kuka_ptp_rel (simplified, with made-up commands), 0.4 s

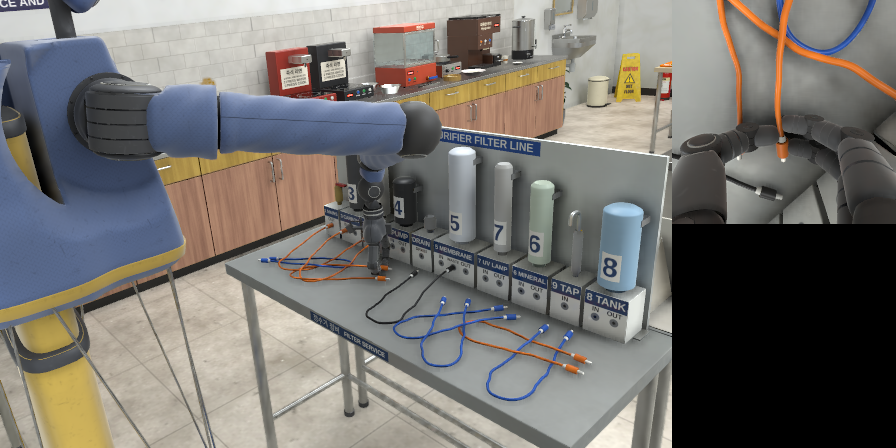R joints 81 23 -107 89 -69 -10 117, 773 -60 7, 3 0 -100, 78 63 2, 3, tips 0 -16 157, 15 5 159, -15 14 159. Torso joints 858. Camera -225 -1323 788, 52 77 -36, 81 -59 -8

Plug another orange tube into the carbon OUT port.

PTP_REL {A1 7.51, A2 -6.83, A3 -6.96, A4 6.24, A5 -4.82, A6 -8.04, A7 9.24}
GRIP(0.0)
SET_thumb({thumb_x 0.0, thumb_y 0.0, thumb_z 0.6})
SET_index({index_x 0.0, index_y 0.3, index_z 0.7})
SET_middle({middle_x 0.0, middle_y 1.0, middle_z 1.0})
SET_torso({t1 -1.1})
